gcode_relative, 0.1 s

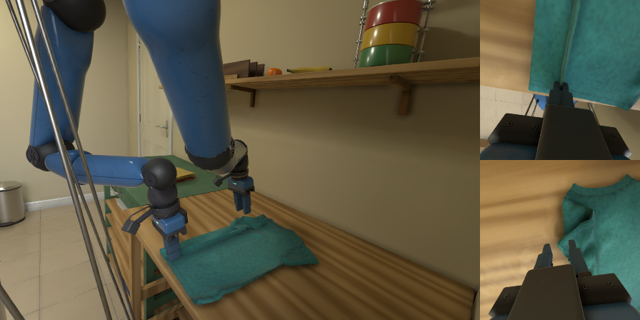R 545 114 52, 18 -9 -98, -1 -100 9, 33. L 237 39 27, 17 0 -99, 0 -100 0, 4. Base. Camera 6 -446 397, 65 73 -21, 75 -65 8

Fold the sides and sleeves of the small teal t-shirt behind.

T1 G91 G1 X0.3 Y1.2 Z-4.5 A-0.3 B0.1 C0.0 S32.9
T2 G91 G1 X0.0 Y0.0 Z0.0 A0.0 B0.0 C0.0 S5.8
